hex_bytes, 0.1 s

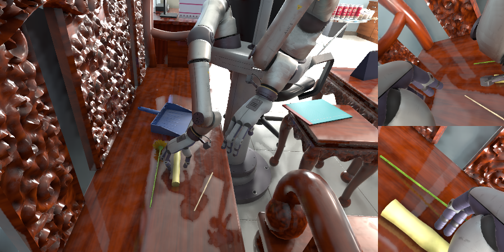R -17 656 666, 0 100 -1, -100 0 -9, 50, tips 16 18 137, 25 84 138, 6 84 138, -15 86 134. L 186 436 571, 0 100 0, 74 0 67, 106, tips 17 12 136, 28 -115 137, 6 -116 138, -18 -116 134. Camera 679, 3 57 82, 100 -5 0

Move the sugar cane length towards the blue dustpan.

8007FE823800800800879800800800800800800800800800800800800800800800800800800000800800800800800800800800800800800800
